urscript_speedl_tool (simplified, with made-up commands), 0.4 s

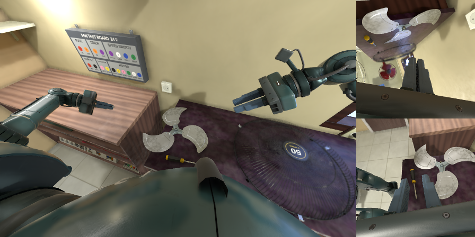R 188 257 281, -76 64 15, 19 0 98, 24. L -353 434 462, 88 45 15, 11 -50 86, 2. Base. Head 11 49. Camera 1396, 0 75 66, 100 0 0

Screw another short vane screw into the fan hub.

right: speedl(in_tool([0.000, 0.000, 0.000, 0.00, 0.00, 0.00]), a=5)
right: rq_move(198)
left: speedl(in_tool([0.000, 0.000, 0.000, 0.00, 0.00, 0.00]), a=5)
left: rq_move(255)
set_base([-0.004, 0.047, 0.435])
set_head([0.00, 0.00])
